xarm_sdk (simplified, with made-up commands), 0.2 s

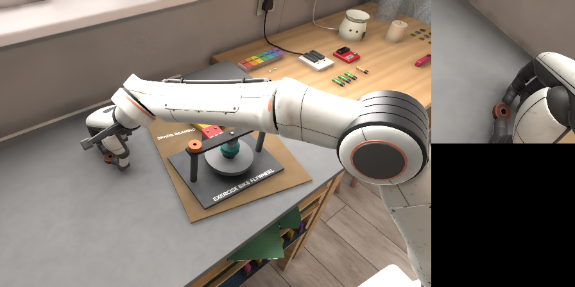R 731 393 -2, 0 0 -100, 97 24 0, 12, tips 24 42 154, 25 90 156, 9 62 96, -14 58 86, -30 57 78. Base. Camera 125 488 641, 59 -40 -70, -50 -86 7
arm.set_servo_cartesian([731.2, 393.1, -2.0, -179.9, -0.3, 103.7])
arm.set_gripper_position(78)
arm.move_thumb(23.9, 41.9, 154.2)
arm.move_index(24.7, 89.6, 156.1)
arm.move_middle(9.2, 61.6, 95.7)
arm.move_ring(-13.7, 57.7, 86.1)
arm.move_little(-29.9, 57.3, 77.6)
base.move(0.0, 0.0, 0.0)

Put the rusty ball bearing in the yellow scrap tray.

arm.set_servo_cartesian([731.6, 392.0, 12.8, -179.9, -0.3, 103.7])
arm.set_gripper_position(0)
arm.move_thumb(25.3, 49.9, 151.7)
arm.move_index(25.7, 82.2, 153.5)
arm.move_middle(9.1, 61.6, 92.7)
arm.move_ring(-13.8, 58.5, 83.1)
arm.move_little(-30.0, 58.1, 75.4)
base.move(0.0, -0.1, 0.0)
